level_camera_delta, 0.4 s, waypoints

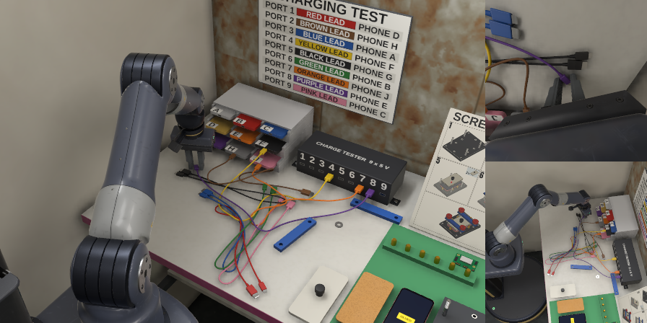R -146 967 1209, 2 100 9, -99 0 17, 19. Base. Camera 980, -1 62 78, 100 2 0

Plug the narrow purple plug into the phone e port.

R498501494500500500500 B500500500
